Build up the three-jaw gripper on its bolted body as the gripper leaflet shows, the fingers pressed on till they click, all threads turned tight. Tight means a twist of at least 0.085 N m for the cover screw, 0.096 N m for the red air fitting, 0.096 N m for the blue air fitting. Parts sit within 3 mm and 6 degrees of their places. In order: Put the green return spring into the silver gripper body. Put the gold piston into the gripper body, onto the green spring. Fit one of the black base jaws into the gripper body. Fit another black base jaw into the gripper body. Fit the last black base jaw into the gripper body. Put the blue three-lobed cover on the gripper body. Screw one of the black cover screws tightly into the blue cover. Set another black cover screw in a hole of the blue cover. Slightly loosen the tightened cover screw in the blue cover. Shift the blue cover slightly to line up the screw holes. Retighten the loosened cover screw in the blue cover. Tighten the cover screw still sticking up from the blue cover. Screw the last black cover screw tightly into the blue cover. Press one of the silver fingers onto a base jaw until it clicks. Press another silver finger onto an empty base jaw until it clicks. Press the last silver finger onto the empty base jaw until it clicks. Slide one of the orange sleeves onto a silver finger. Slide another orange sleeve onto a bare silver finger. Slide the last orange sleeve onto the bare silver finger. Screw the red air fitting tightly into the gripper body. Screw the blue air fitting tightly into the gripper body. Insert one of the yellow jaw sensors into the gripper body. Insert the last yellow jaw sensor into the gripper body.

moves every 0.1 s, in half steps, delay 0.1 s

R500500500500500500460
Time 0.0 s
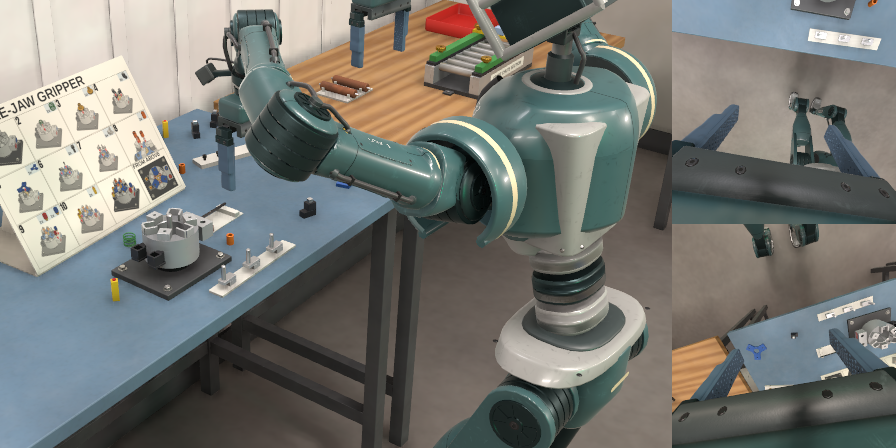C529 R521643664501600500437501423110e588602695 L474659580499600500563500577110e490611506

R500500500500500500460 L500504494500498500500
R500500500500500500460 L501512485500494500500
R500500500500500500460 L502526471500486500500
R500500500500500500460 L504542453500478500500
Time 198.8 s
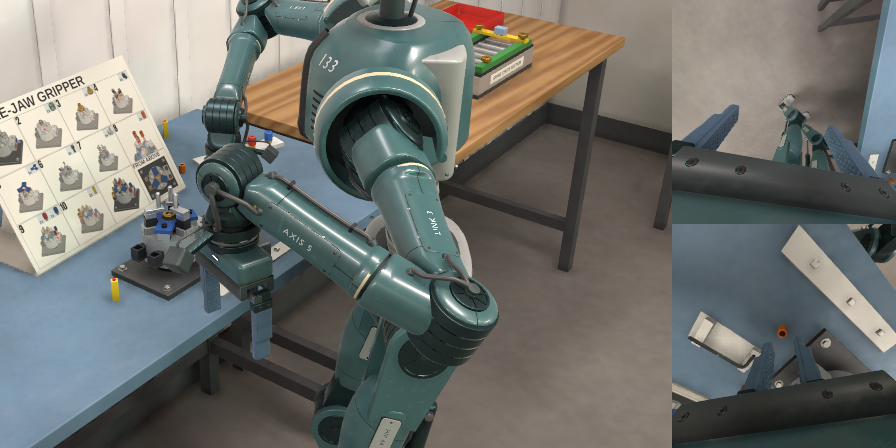C529 R454727655501600500535500406026e465644724 L472677504501600500442500581110e536654480

R503534503
R502516501
hold
R500500500
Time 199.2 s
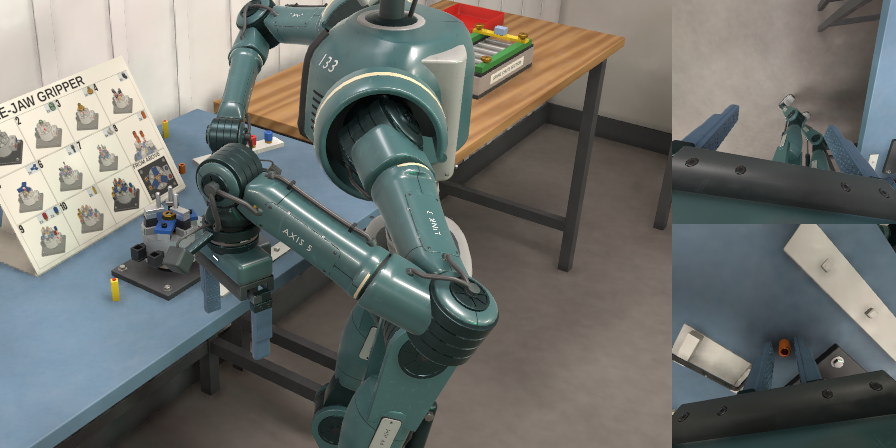C529 R455733655500600500535500406026e466647723 L472677504501600500442500581110e536654480

hold
R500500500500500500483
hold
hold
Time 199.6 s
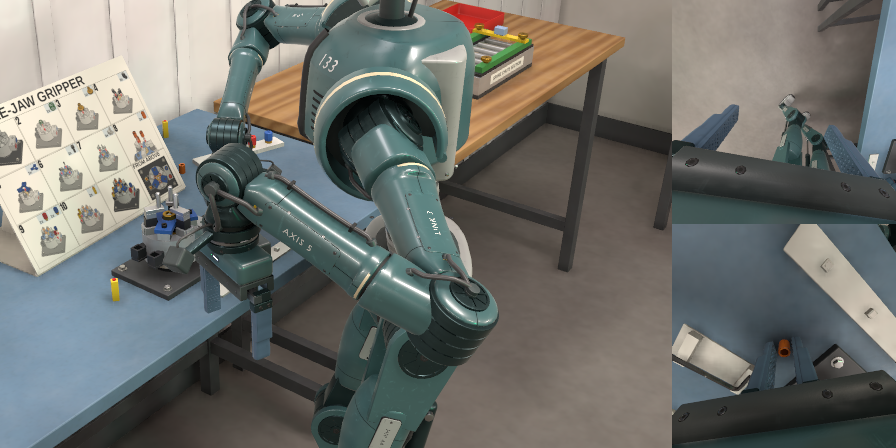C529 R455733655500600500535500406013e466647724 L472677504501600500442500581110e536654480

hold
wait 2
R500490500
R500474500
R498452499
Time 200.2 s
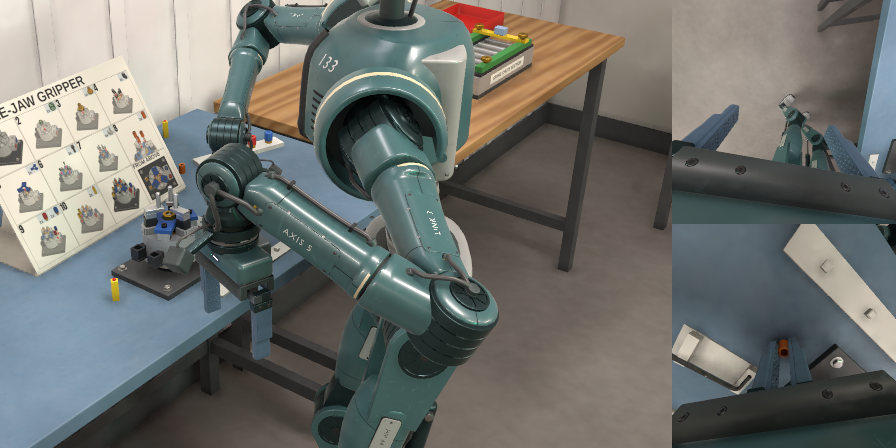C529 R455732655500600500535500406013e466646724 L472677504501600500442500581110e536654480

R496432494
R486412478500498500500
R473400461500494500500
R463398447501494498500e456448463
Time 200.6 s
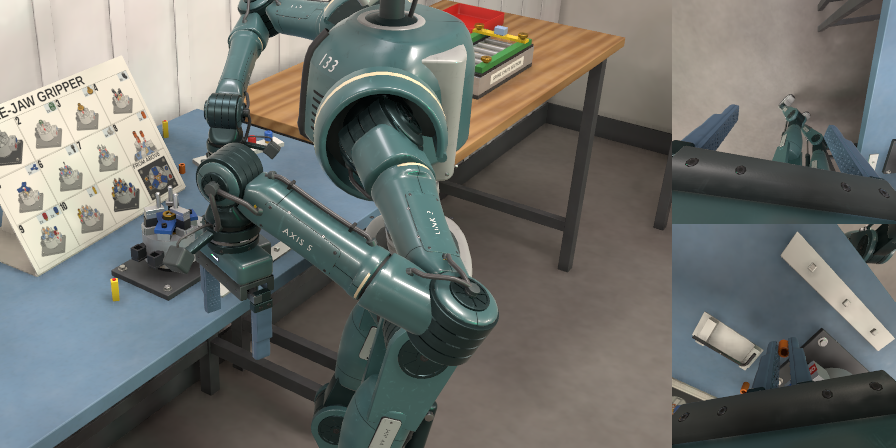C529 R453718654500600500535500406013e465640725 L472677504501600500442500581110e536654480

R458400439501494498500e451444451
R456404436501492498500
R458414439501492498500
R459438441498494499500
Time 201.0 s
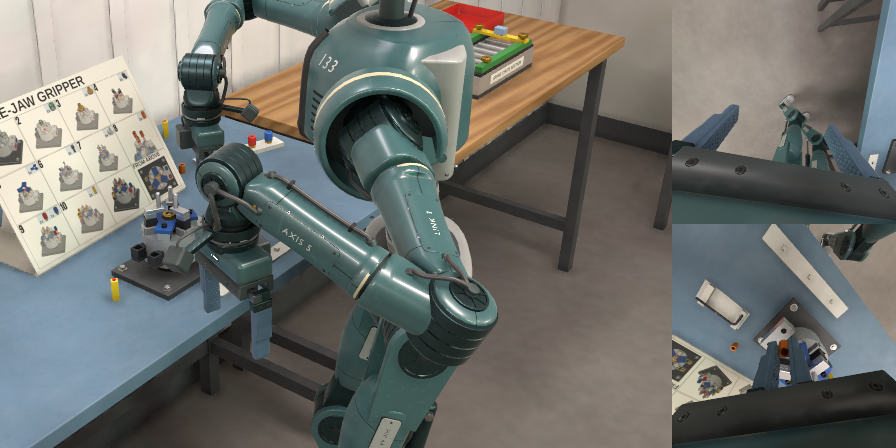C529 R445696641501600501540500408013e456629715 L472677504501600500442500581110e536654480

R461464446498496499500
R476496466500496500500
R490514486
R497514497
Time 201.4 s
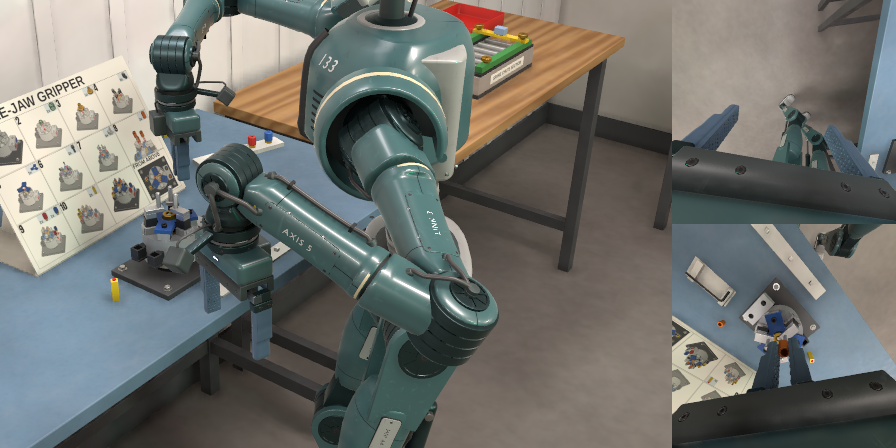C529 R437688631502600501544500410013e449625705 L472677504501600500442500581110e536654480

hold
hold
hold
R500502500
R498506499502500501500
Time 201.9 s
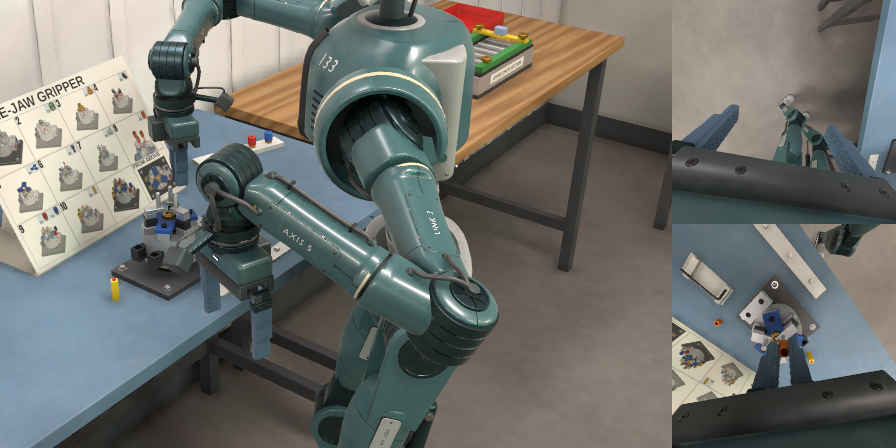C529 R437689630501600500544500410013e449626704 L472677504501600500442500581110e536654480

R498510499
R496510499
R494508498
R494508498
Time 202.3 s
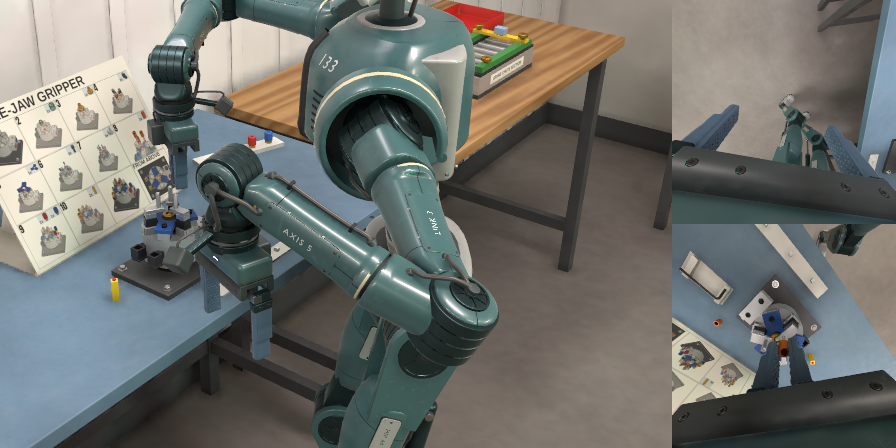C529 R436691630501600501544501410013e448627703 L472677504501600500442500581110e536654480

R496510499
R494510498
R494510498
R494510498
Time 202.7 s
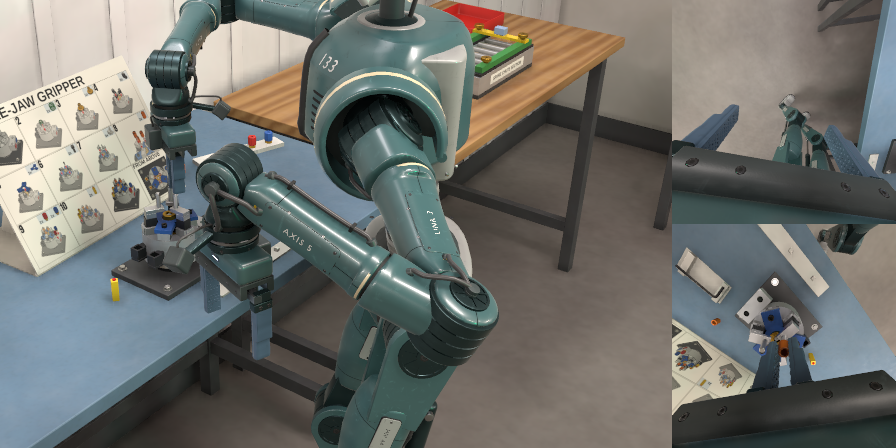C529 R435693629501600501544501410013e448628703 L472677504501600500442500581110e536654480

R498510499
R502512501
R500500500500500500500
R502500501
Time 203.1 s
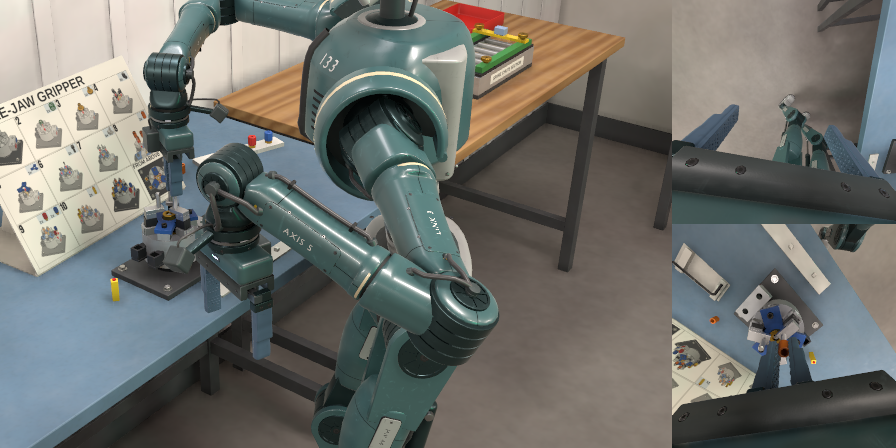C529 R434694629500600501544501410013e448628702 L472677504500600500442500581110e536654480

hold
hold
hold
hold
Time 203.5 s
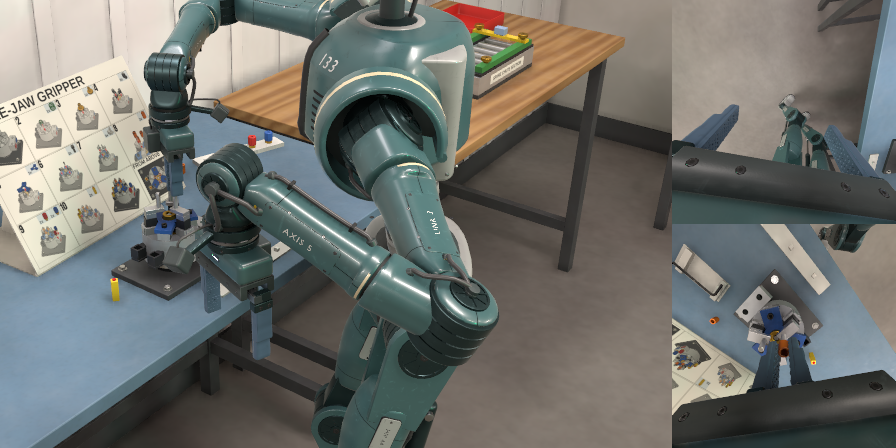C529 R434694629501600501544501410013e448629703 L472677504501600500442500581110e536654480

R502500501
R504500501501500498500
hold
R503502499
hold
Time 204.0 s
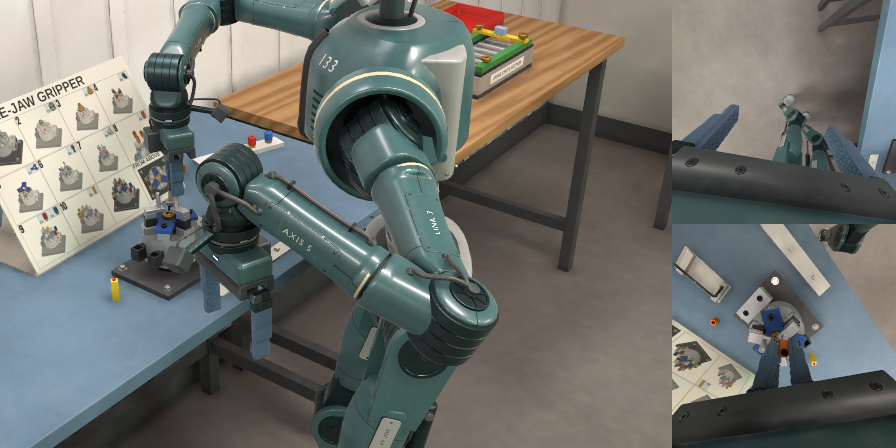C529 R435694630501600502544501410013e448629703 L472677504501600500442500581110e536654480

R504500499
R504500499
hold
R503502499
hold
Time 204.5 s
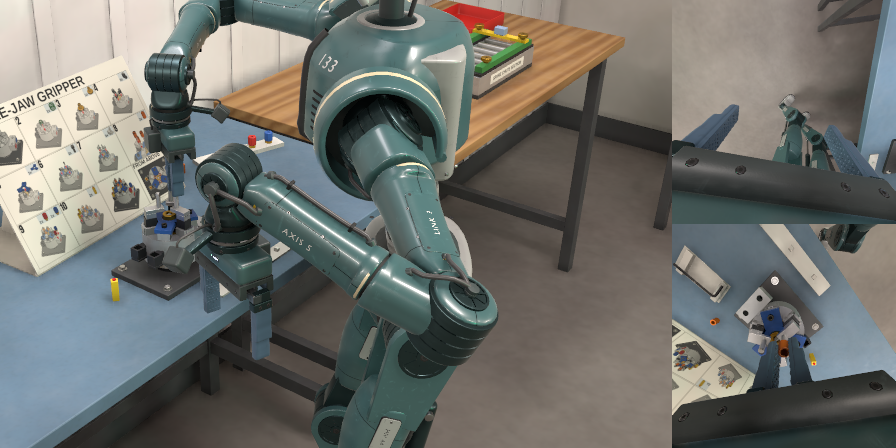C529 R435694629501600502544501410013e448629702 L472677504501600500442500581110e536654480

R503504499
R502508501
R502512501
R502512501
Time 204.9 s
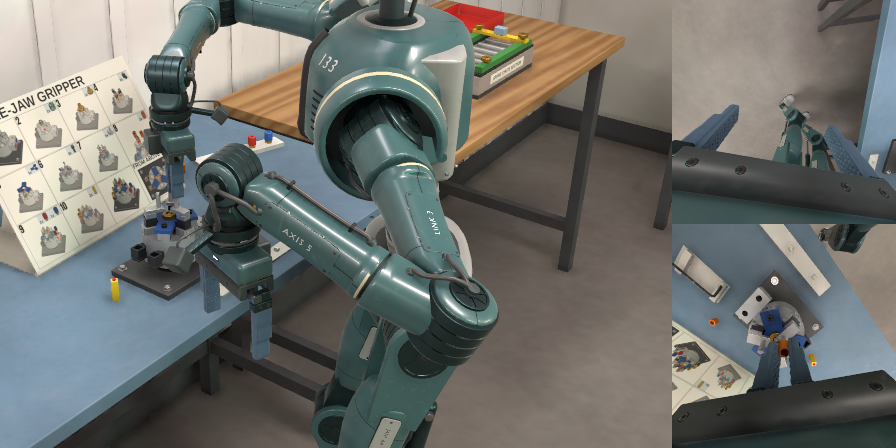C529 R435695629501600502544501410013e448629702 L472677504501600500442500581110e536654480

R502512501
R502514501
R502514501
R503512499
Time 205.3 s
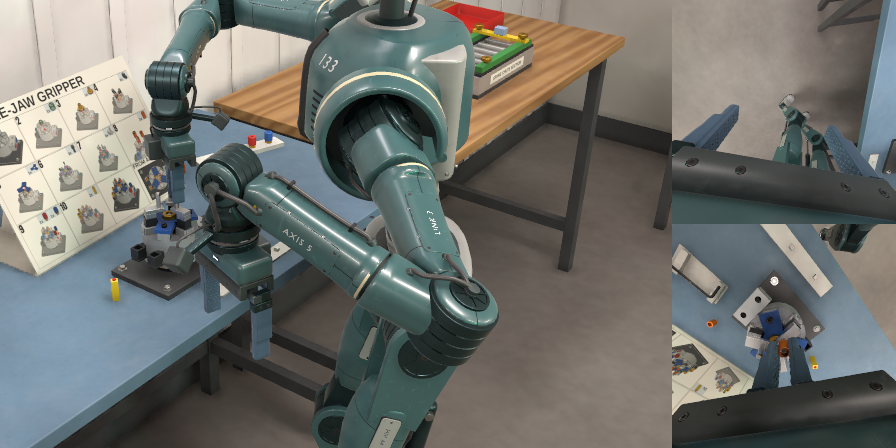C529 R435698630501600502544501410013e447631702 L472677504501600500442500581110e536654480

R503512499
R500512500
R500512500
R500508500
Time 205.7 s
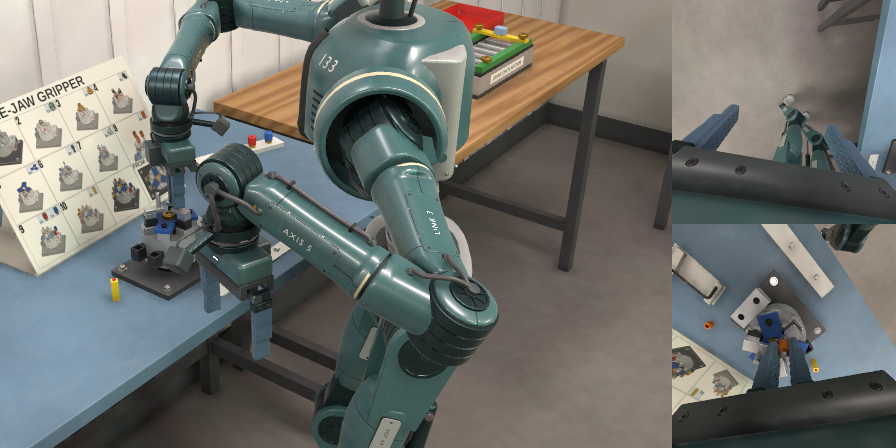C529 R435700629501600501544501410013e447632702 L472677504501600500442500581110e536654480

hold
hold
R500500500
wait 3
R500500500500500500510
R500500500500500500506
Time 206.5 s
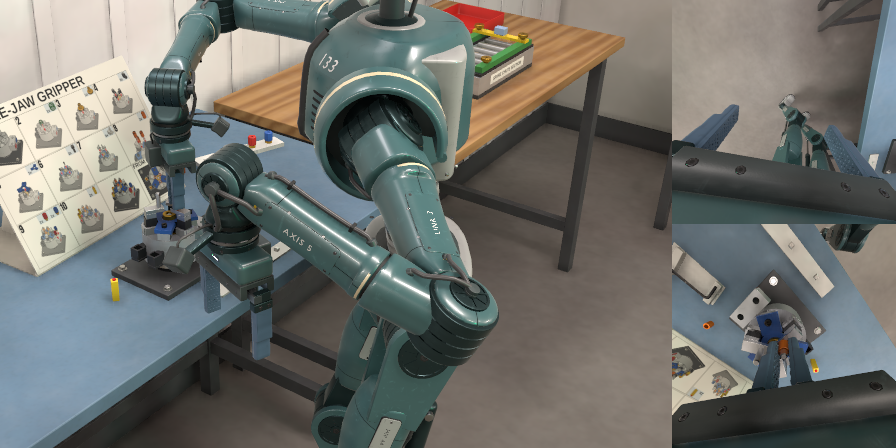C529 R435700629501600501544501410013e447632702 L472677504501600500442500581110e536654480

hold
hold
R500498500
R500490500
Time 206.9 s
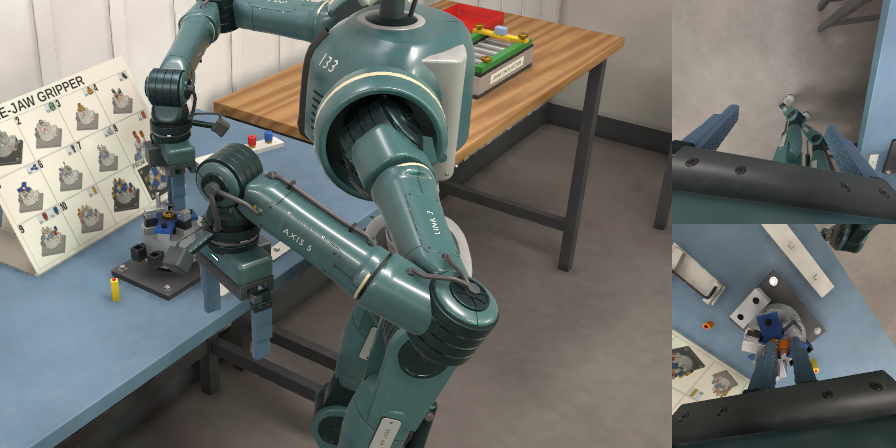C529 R435700629502600502544501410019e447632702 L472677504501600500442500581110e536654480

R500476500
R500450500
R497432509500502500500
R484436547500504500500
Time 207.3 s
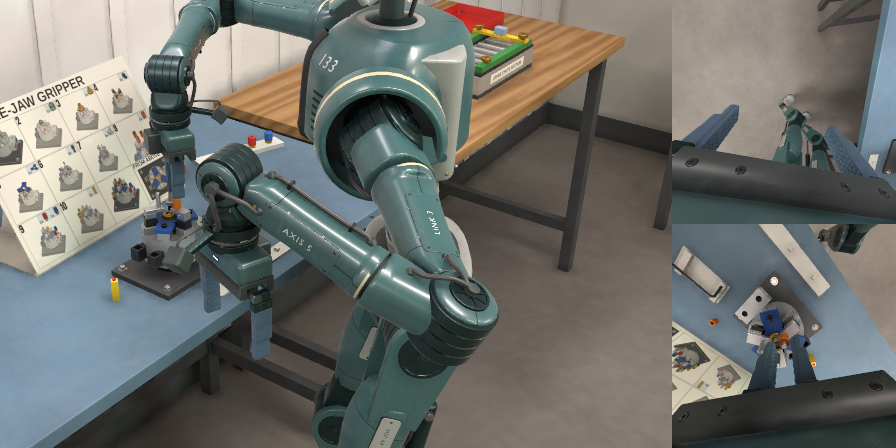C529 R435690630501600501543501410019e448627703 L472677504501600500442500581110e536654480

R471454585498506499500
R463482608498508499500
R458512615500508500500
R462550603499506502500e552518558
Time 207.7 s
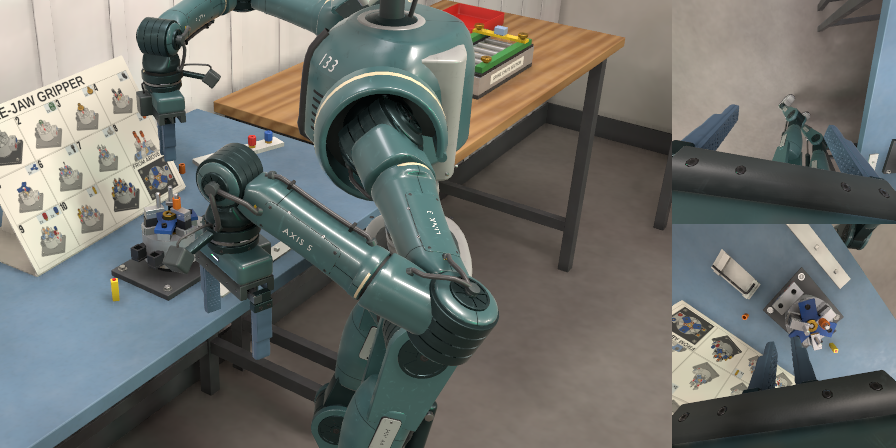C529 R427686651501600500539500408019e459627719 L472677504501600500442500581110e536654480

R470580587499506502500
R478598564
R484608547502504501500
R489598532
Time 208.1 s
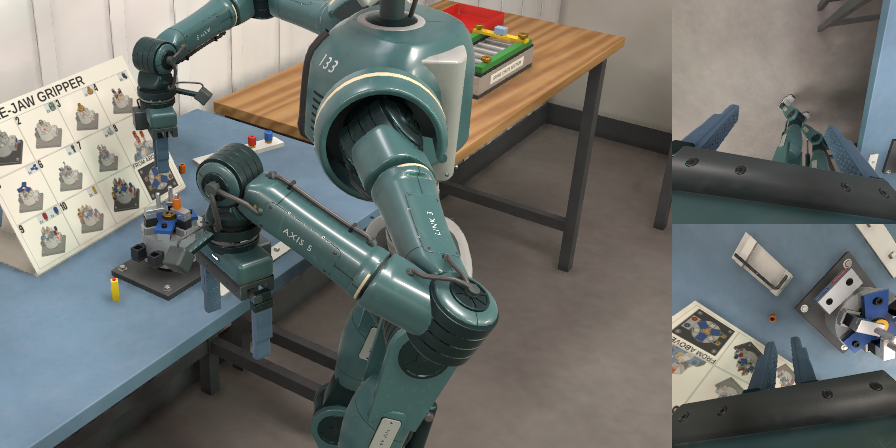C529 R422706666501600500535499406019e466634726 L472677504501600500442500581110e536654480

R493578521
R497552509
R499532504
R500514500
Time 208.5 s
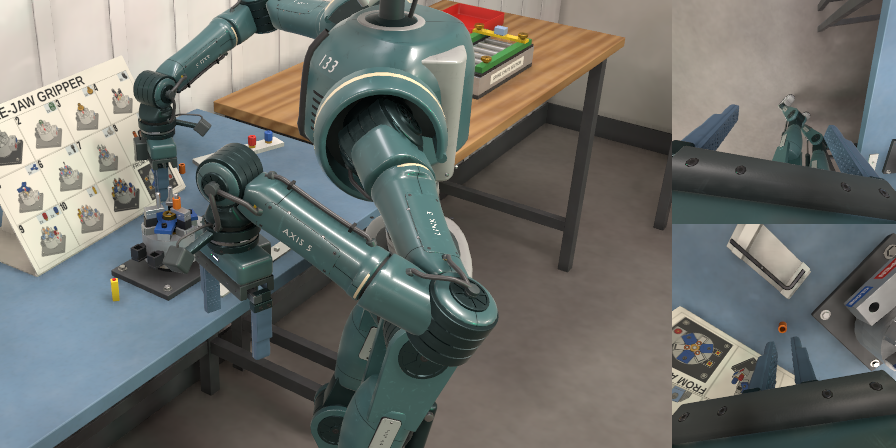C529 R421719669501600500535500406019e466640725 L472677504501600500442500581110e536654480

hold
hold
hold
R499510502500500500507
R501524503
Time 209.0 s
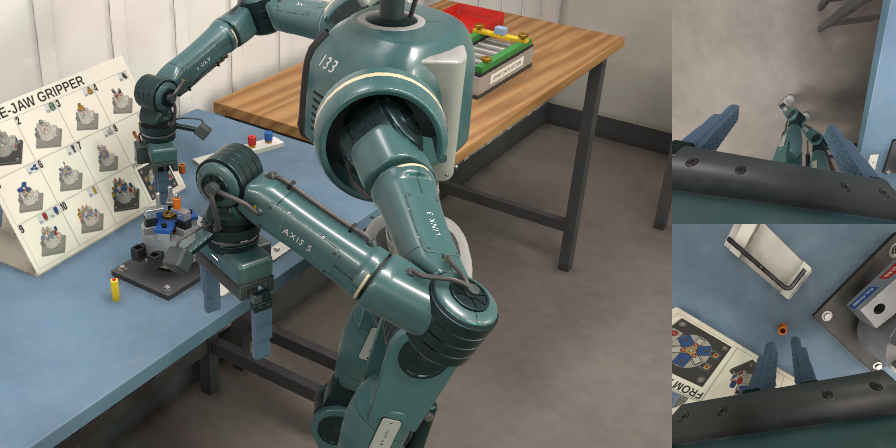C529 R421719669501600500535500406019e466640725 L472677504501600500442500581110e536654480

R505548504
R505562504
R506554502
R502532501499500502500
